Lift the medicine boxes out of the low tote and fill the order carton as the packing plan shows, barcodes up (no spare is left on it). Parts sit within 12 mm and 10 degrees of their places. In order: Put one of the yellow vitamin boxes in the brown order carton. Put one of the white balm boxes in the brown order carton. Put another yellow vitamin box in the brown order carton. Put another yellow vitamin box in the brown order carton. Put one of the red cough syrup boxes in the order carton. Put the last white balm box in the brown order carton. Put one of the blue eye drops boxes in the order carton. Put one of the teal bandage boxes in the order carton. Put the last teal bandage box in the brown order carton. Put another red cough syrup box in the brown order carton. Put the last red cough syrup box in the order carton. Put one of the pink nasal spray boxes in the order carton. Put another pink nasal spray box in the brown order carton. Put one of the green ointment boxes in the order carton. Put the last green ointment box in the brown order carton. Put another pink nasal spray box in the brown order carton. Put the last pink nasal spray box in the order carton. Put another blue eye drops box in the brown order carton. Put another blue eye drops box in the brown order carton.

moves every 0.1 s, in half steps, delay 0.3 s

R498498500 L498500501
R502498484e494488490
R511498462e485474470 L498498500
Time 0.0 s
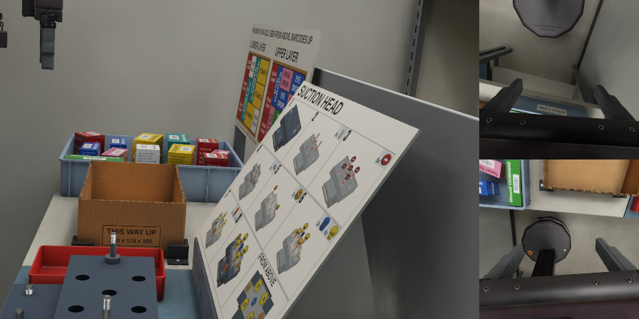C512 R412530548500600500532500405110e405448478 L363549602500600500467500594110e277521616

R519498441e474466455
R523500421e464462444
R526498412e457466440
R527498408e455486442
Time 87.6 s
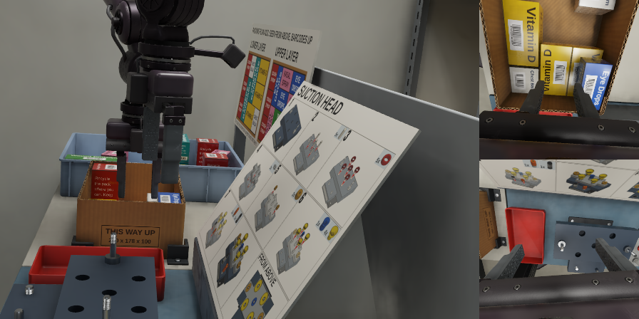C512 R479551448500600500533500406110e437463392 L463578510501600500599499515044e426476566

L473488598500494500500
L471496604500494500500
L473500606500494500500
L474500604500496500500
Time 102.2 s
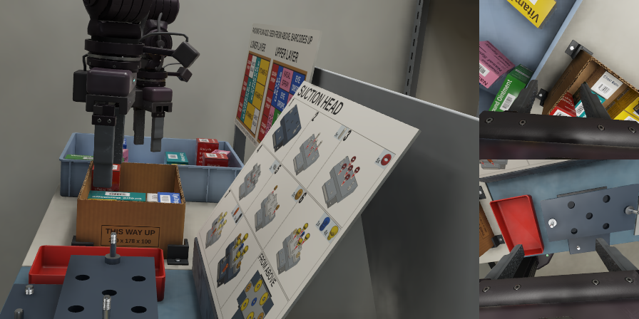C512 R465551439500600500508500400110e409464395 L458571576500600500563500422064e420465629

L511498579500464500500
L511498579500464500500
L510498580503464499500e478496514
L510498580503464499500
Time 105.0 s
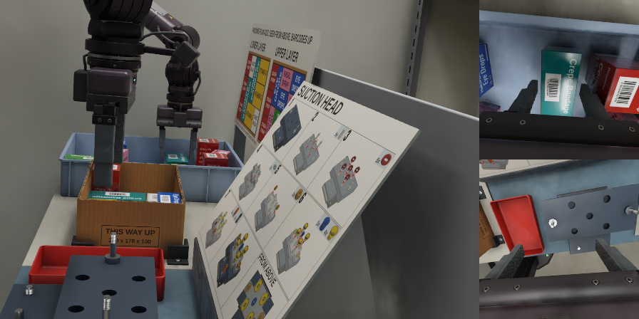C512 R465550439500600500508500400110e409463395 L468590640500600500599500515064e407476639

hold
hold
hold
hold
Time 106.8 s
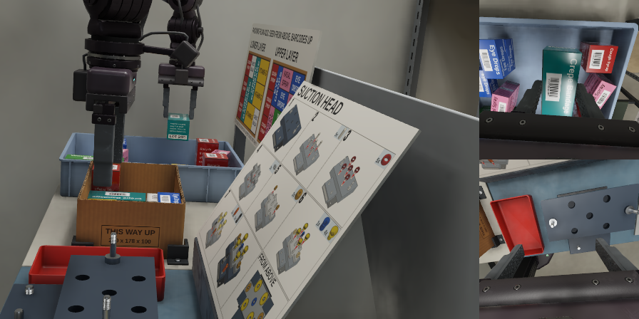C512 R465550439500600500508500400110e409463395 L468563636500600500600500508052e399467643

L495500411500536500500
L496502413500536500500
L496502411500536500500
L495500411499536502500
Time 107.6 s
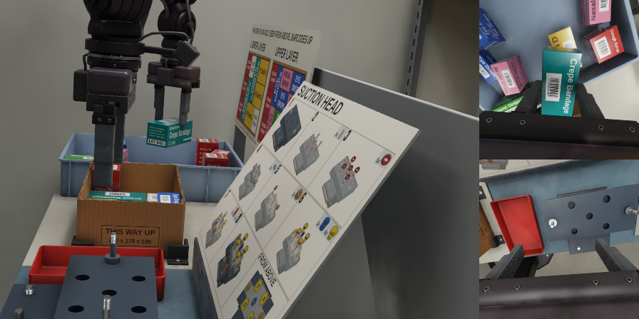C512 R465550439500600500508500400110e409464395 L467561598499600501589501454052e410463638

L496502413500536500500e550498453
L496500413498536499500
L494500412500536500500
L494500412500536500500
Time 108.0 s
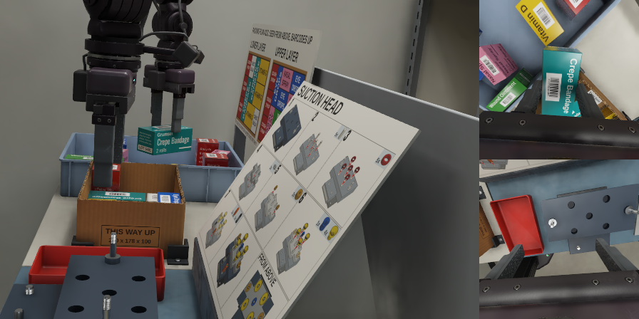C512 R465551439500600500508500400110e409464395 L466561578500600501573501431052e420462629

L496500413498536499500
L495502415498536499500
L495502415500536500500e539494425
L496500418500536500500e534494425
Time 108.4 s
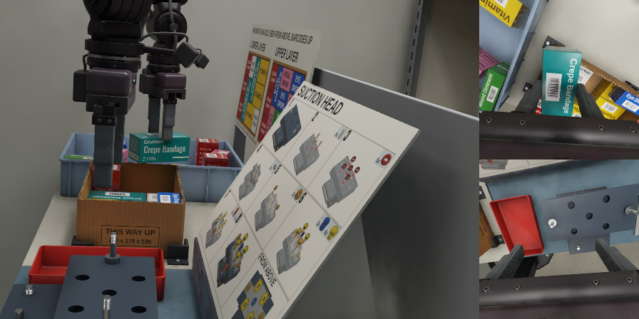C512 R465551439500600500508500400110e409464395 L465562556500600500547500412052e432462615

L496498422500532500500
L495500442498524499500
L496500462498516499500
L497498483498508499500
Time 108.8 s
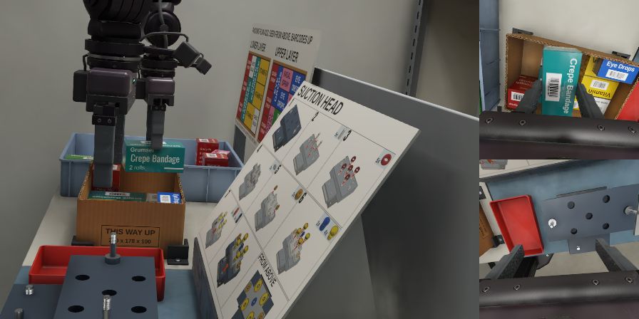C512 R465551439500600500508500400110e409464395 L465562537499600501522501402052e439461599

hold
hold
hold
L498510504
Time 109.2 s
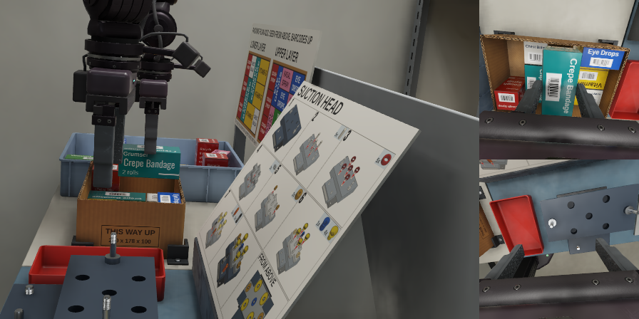C512 R465551439500600500508500400110e409464395 L464562532500600500514500401052e441462595

L498522504
L498540504
L499554502
L496560503
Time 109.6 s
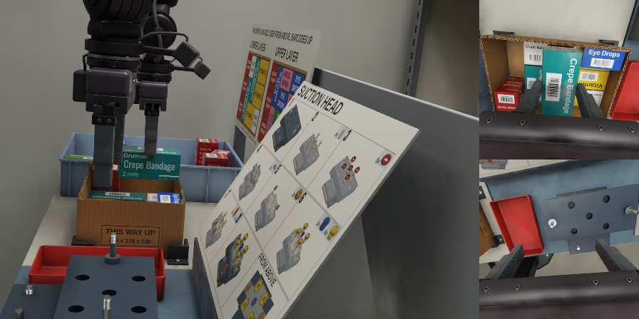C512 R465551439500600500508500400110e409464395 L464565532500600500515500401052e441463595

L498558504501500498500
L497558501
L497556501
L498544504
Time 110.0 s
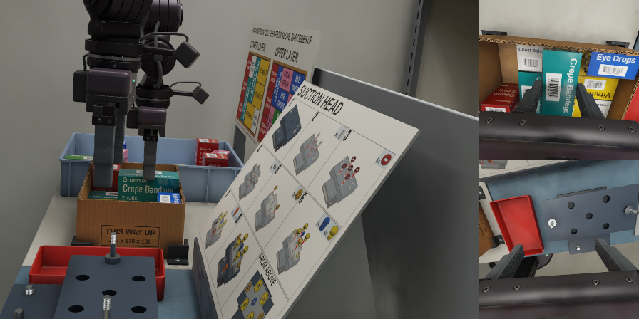C512 R465551439500600500508500400110e409464395 L465578532500600500515500401052e442471592

L496528503
L497512501
hold
hold
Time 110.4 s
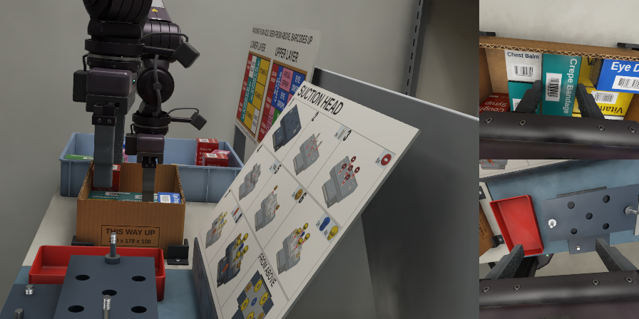C512 R465551439500600500508500400110e409464395 L465588532500600500515500401052e442477590

L496498503500500500514
L498498504500500500508
hold
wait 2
L497500501
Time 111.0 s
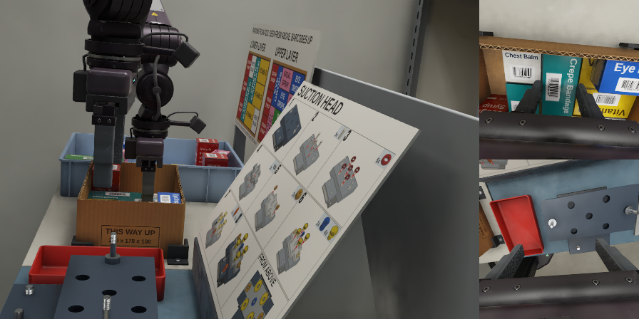C512 R465551439500600500508500400110e409464395 L465589532500600500515500401052e442477590

L497496501
L497482501e503484495
L497466501
L497446501
L498434504500498500504
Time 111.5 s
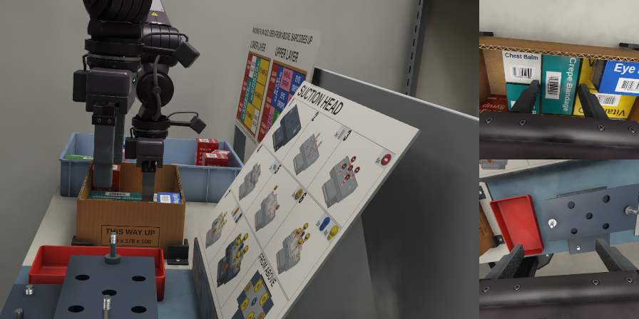C512 R465551439500600500508500400110e409464395 L465588532500600500515500401060e442476590

L505442518500486500500
L509458536499472502500
L516472550499466502500
L520484559500464500500
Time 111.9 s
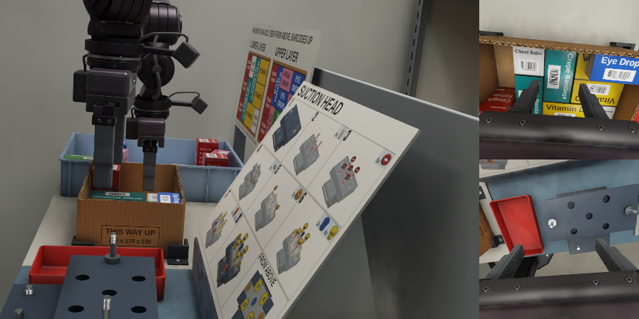C512 R465551439500600500508500400110e409464395 L465576533501600500517500401060e441469594

L523492562500464500500
L522494564500464500500
L520496563500464500500
L521498562500466500500
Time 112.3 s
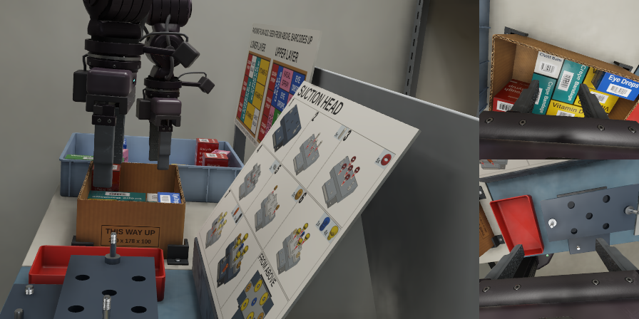C512 R465551439500600500508500400110e409464395 L469571544500600500542500409064e438467604

L521498562500464500500
L520498563501464498500e486500524
L522498564501464498500e487498522
L523496562500464500500e489500519
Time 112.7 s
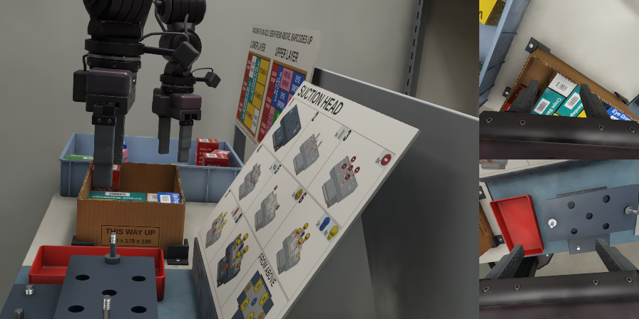C512 R465551439500600500508500400110e409464395 L474570556500600500562500422064e435468610

L523496562500464500500
L523496562500464500500
L520498563500466500500
L520498563501464498500
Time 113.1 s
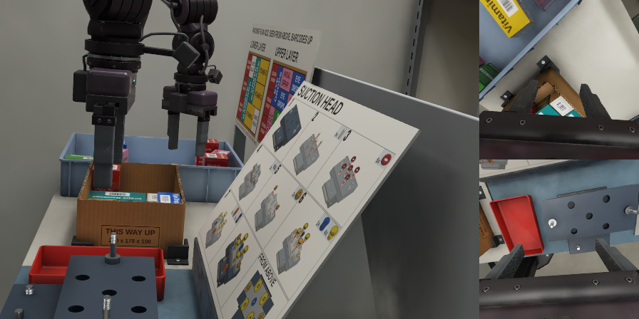C512 R465551439500600500508500400110e409464395 L480570571500600500584500445064e431468617

L521498562501464498500
L523498562500464500500
L521500562498464499500
L521502562500466500500
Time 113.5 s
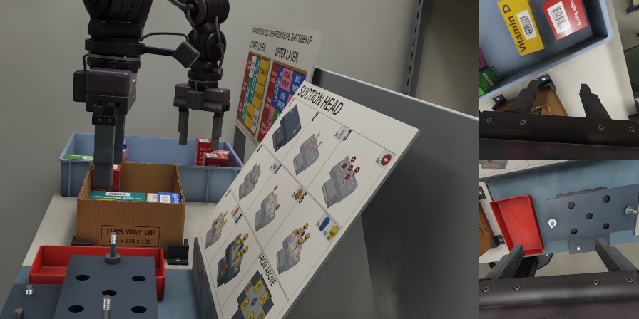C512 R465551439500600500508500400110e409464395 L485570583500600500595500467064e429469620

L519510561500466500500
L518516551501468498500
L510518534501474498500
L504518515501484498500
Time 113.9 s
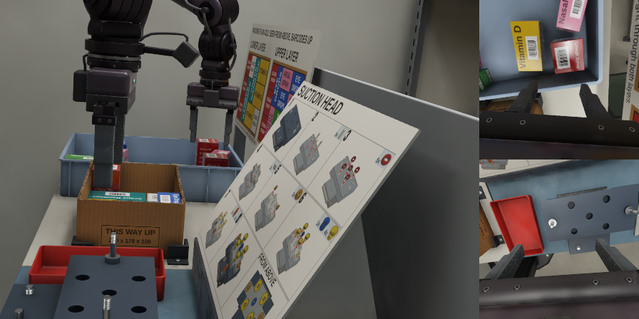C512 R465550439500600500508500400110e409464395 L491570597499600500600501495064e427471622

L499510506
L498502504500498500500
hold
hold
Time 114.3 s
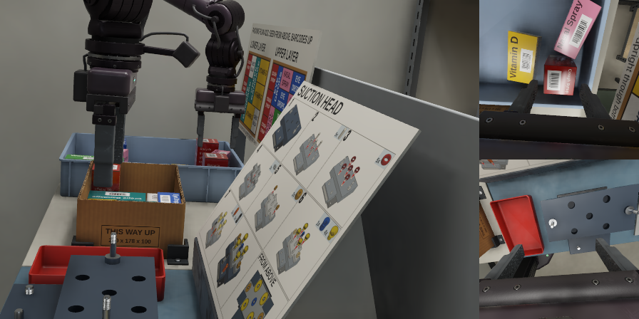C512 R465551439500600500508500400110e409464395 L494575605500600500599500515064e427474622

L496506498500502500500
L496514498500504500500
L497520501
L497520501
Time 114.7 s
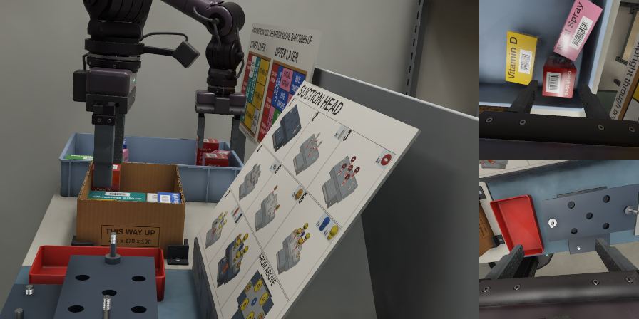C512 R465550439500600500508500400110e409464395 L494575605500600500599500515064e428474621

L497514501
hold
hold
L496498500501500498483
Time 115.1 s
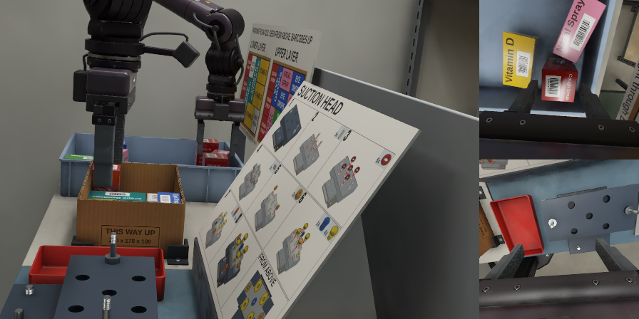C512 R465551439500600500508500400110e409464395 L494579605500600500599500514064e428477620

hold
hold
hold
hold
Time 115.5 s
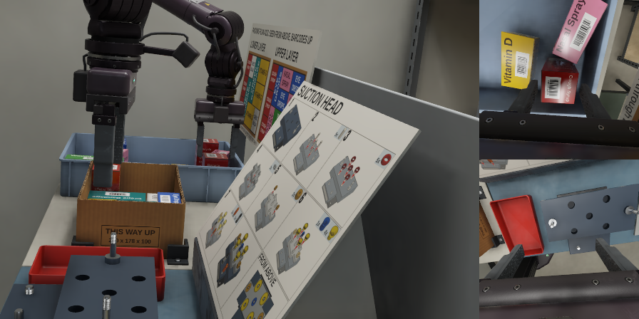C512 R465551439500600500508500400110e409464395 L494580605500600500599500513064e428477620

hold
hold
L498498499500500500493
L498498499500500500504
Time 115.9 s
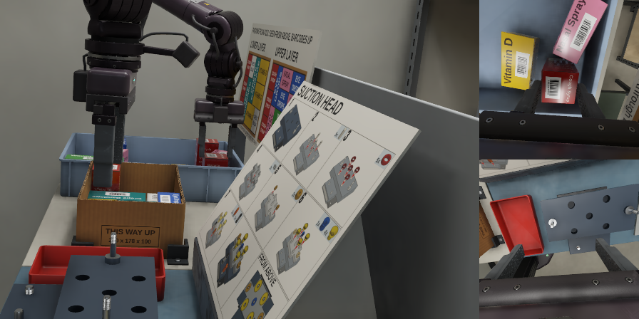C512 R465551439500600500508500400110e409464395 L494580605500600500599500513054e428477621

L497498501
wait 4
L497478501e506488496
L497456501e502472501
L497432501
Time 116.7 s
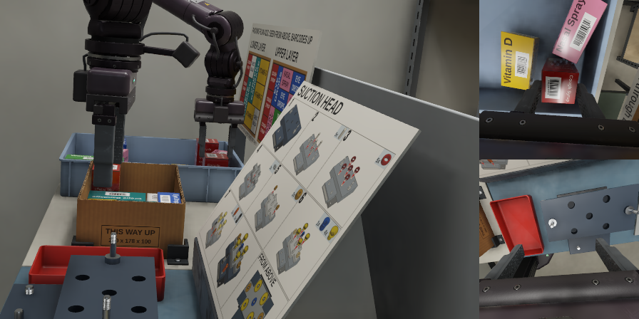C512 R465551439500600500508500400110e409464395 L494580605500600500599500513054e428477620

L496414498
L496408498
L493414496e495456502
L479430479e492452503
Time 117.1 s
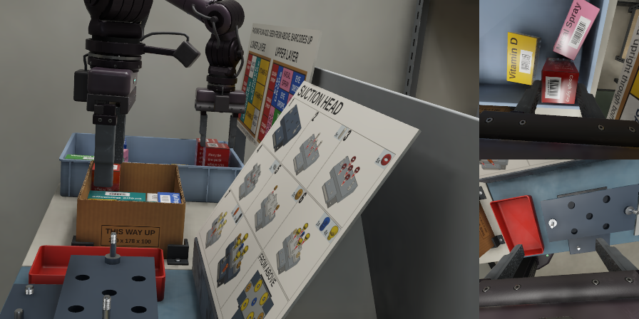C512 R465550439500600500508500400110e409464395 L494569605500600501599500513054e426469623

L461450457e488458505
L442474436e487472509
L430492424497498501500e489488508
L427500418e495488502
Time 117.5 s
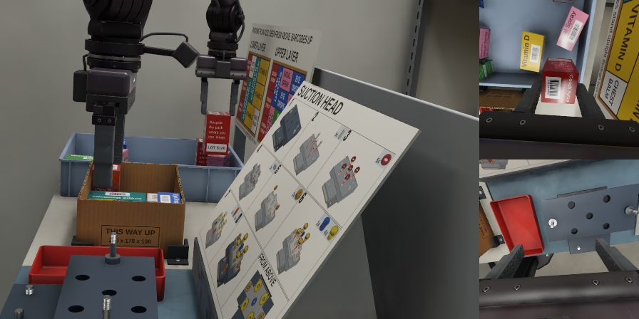C512 R465550439500600500508500400110e409464395 L492553603500600500599500513054e424461625

L427504418e504488493
L428504416e511494487
L428504416e513498486
L429502418
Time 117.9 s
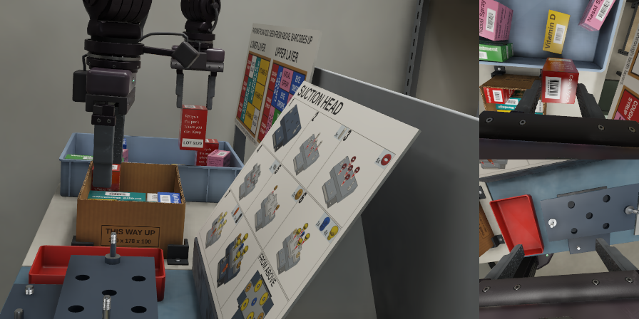C512 R465551439500600500508500400110e409464395 L478550587500600500599500514054e420457628

L432502425
L448502443
L465500463
L482498482
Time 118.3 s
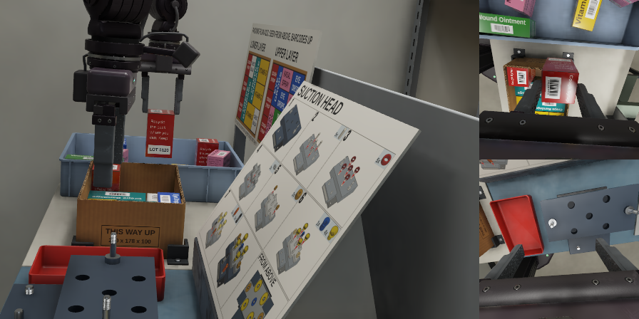C512 R465551439500600500508500400110e409464395 L460551566500600500599500514054e424456624

hold
L496498503
hold
hold
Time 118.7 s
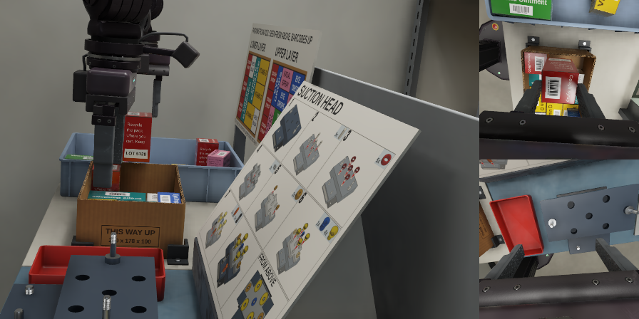C512 R465551439500600500508500400110e409464395 L454552559500600500599500514054e426456622

hold
L499510502
L501524503
L498540504
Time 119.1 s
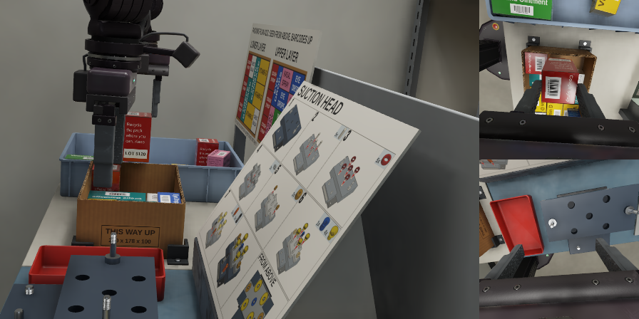C512 R465551439500600500508500400110e409464395 L454552559500600500599500514054e425456622

L499552502e512520488
L497558501
L496558503
L496558503
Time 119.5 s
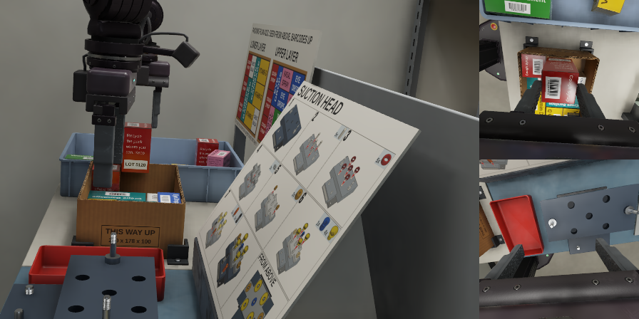C512 R465551439500600500508500400110e409464395 L454559559499600500599501514054e427459622

L496556503
L495544502
L493528501
L496512500
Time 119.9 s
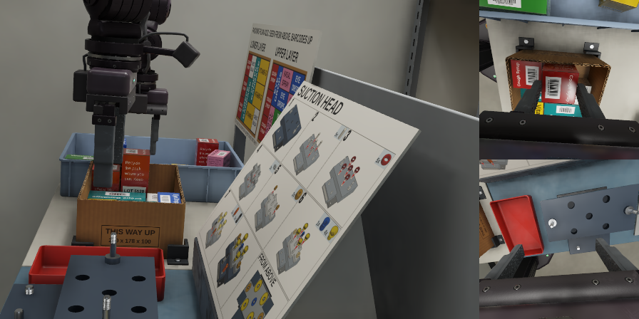C512 R465550439500600500508500400110e409464395 L454572559499600500599501514054e429466619

hold
hold
L496498503500500500515
L496498503500500500506
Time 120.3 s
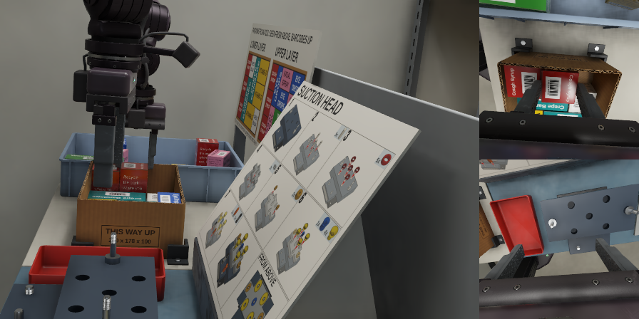C512 R465551439500600500508500400110e409464395 L454578559500600500599500514054e430470618

hold
hold
hold
hold
L499498502
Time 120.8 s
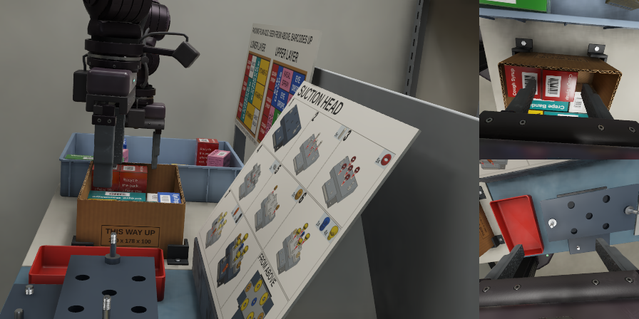C512 R465551439500600500508500400110e409464395 L454578559500600500599500514062e430470618

L499492502
L500482504501500498504
L507470526
L517462553e473472532
L525472581e465472541
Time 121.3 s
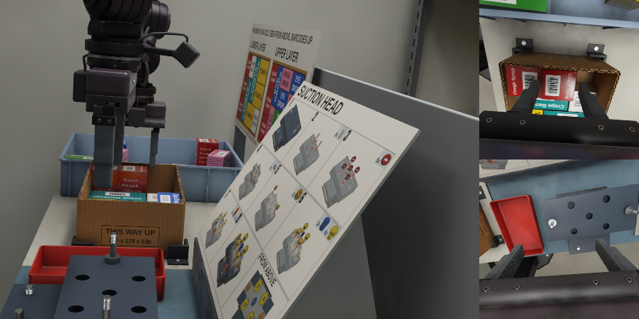C512 R465551439500600500508500400110e409464395 L454577560500600500599500514060e430470619

L531486600
L535494606
L536496604
L536496604
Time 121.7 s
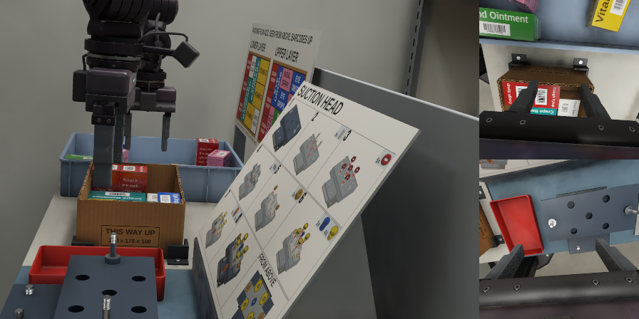C512 R465550439500600500508500400110e409463395 L459570573500600500599500514064e424464625

L536498604
L535496602
L534496603
L534496603502498501500
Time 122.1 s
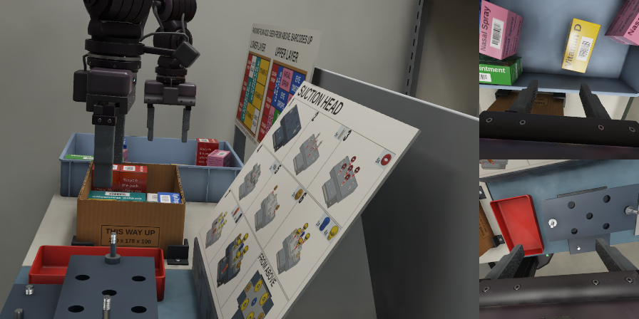C512 R465551439500600500508500400110e409463395 L467570596500600500599500514064e415464634

L534498603
L537496602500500500500e513520491
L536498600e520524485
L532504598e531522477
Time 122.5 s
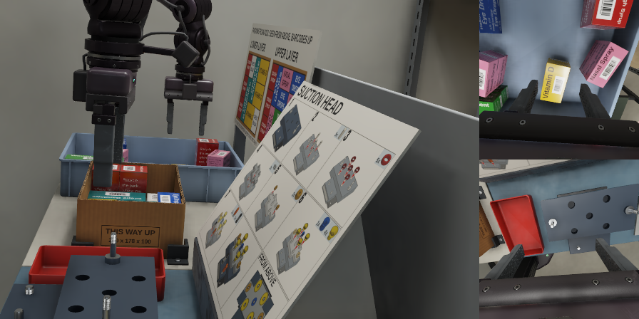C512 R465550439500600500508500400110e409463395 L476570619500600500599500515064e412464636

L531510591
L522518564
L510524534e526536475
L503516512
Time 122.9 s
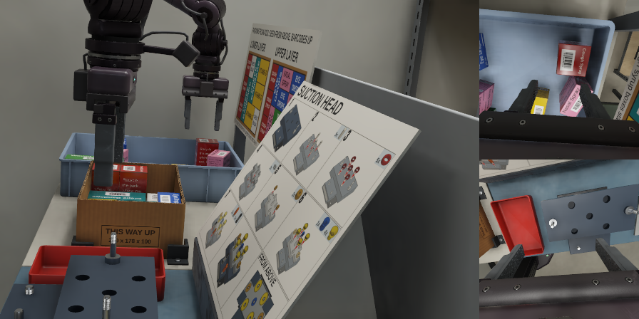C512 R465550439500600500508500400110e409464395 L484570642500600499599500515064e415468634

hold
hold
hold
hold
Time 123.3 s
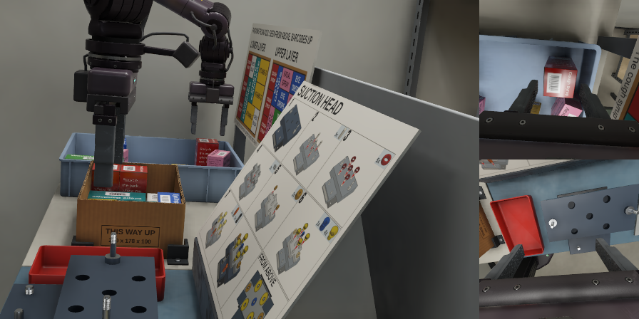C512 R465550439500600500508500400110e409464395 L487575649500600500599500515064e421474629

hold
hold
hold
hold
L496506498
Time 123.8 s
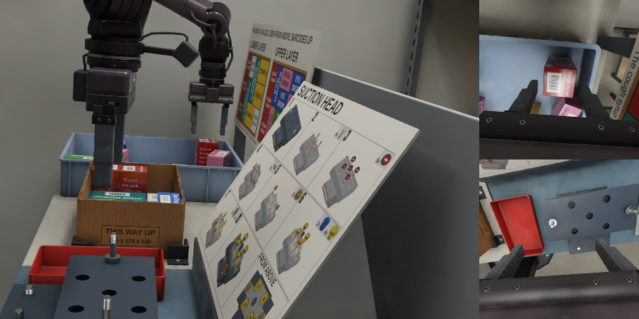C512 R465550439500600500508500400110e409464395 L487575649500600500599500515064e421474629

L497516496
L497522496
L498520499
L496510498
L496502498
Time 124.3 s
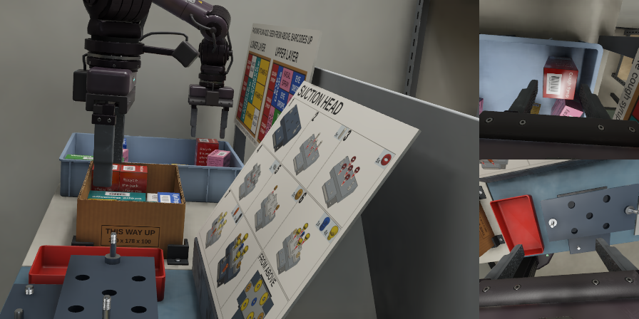C512 R465550439500600500508500400110e409464395 L487577648500600500599500515064e421475629

hold
L496498500500500500483
hold
hold
hold
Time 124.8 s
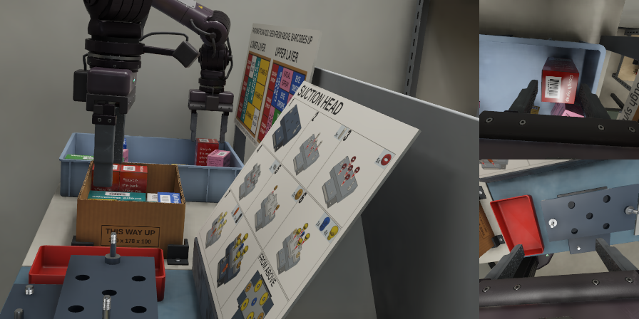C512 R465550439500600500508500400110e409464395 L487580648500600500599500515064e422477628

hold
hold
hold
L496498498500500500504
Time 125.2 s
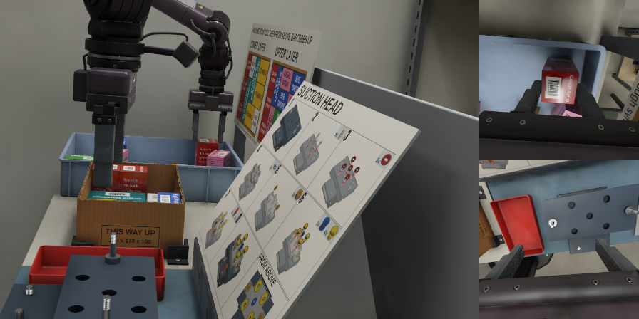C512 R465550439500600500508500400110e409464395 L487580649500600500599500515054e422477628

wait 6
L496478498
L496456498
L496430498
L496414498
L496408498
L495412493
